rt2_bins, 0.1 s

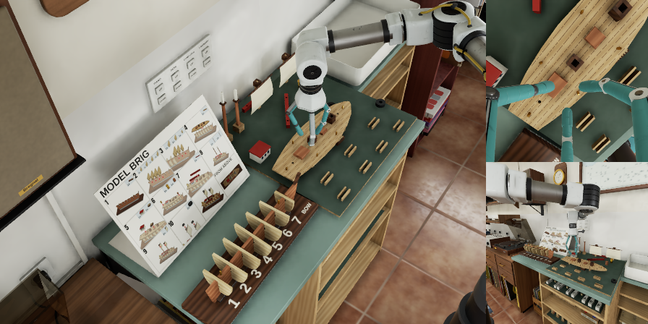R 537 -406 925, -1 -6 -100, -99 13 0, 39, tips 0 -26 199, 22 13 199, -22 13 199. Base. Camera 291 669 2112, 26 -59 -76, -94 -34 -6

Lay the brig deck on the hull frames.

0 128 121 125 130 128 121 198 128 128 128 128 128 128 128 128 128 128 128 128
